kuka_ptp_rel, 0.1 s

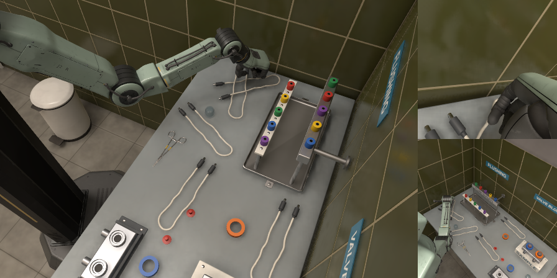R joints -20 32 72 4 -67 10, 740 279 895, -4 16 -99, 97 22 -1, 16, tips 22 31 129, 23 81 131, 8 52 90, -13 48 80. Torso joints 678. Base. Camera 521 -584 1770, 4 55 -83, 100 -7 0

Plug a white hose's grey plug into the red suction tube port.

PTP_REL {A1 -0.69, A2 0.25, A3 -0.85, A4 -0.45, A5 0.64, A6 0.68}
GRIP(16.1)
